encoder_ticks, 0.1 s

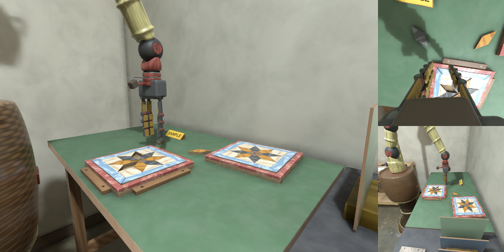R joints -3 18 39 94 0 29 -12, 547 31 897, 0 0 -100, 27 -96 0, 44. Torso joints 288. Camera 206 -588 1059, 62 76 -20, 78 -63 0
2009,2249,2496,3119,2044,2375,1915,44,288

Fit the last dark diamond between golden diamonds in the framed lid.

1959,2317,2475,3044,2051,2402,1886,44,288
